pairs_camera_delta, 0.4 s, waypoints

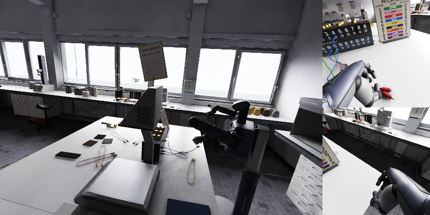R 554 151 1744, -52 85 7, -13 -16 98, 7, tips 18 32 107, 18 63 108, 7 44 74, -10 40 66, -22 39 60. L 385 381 1450, -1 74 67, 99 11 -11, 6, tips 17 -32 106, 18 -63 108, 7 -44 74, -10 -40 66, -22 -39 60. Base. Camera 761, 7 -97 -25

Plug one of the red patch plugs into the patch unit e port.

R: position x=+0 y=+0 z=+0 grip=+1 thumb thumb_x=+0 thumb_y=+0 thumb_z=+0 index index_x=+0 index_y=+0 index_z=+0 middle middle_x=+0 middle_y=+0 middle_z=+0 ring ring_x=+0 ring_y=+0 ring_z=+0 little little_x=+0 little_y=+0 little_z=+0 | L: position x=+7 y=+11 z=+3 rotation rx=+0.1 ry=+4.9 rz=+1.0 grip=-1 thumb thumb_x=+0 thumb_y=+0 thumb_z=+0 index index_x=+0 index_y=+0 index_z=+0 middle middle_x=+0 middle_y=+0 middle_z=+0 ring ring_x=+0 ring_y=+0 ring_z=+0 little little_x=+0 little_y=+0 little_z=+0 | base forward=+0 left=+0 turn_left=+0.0
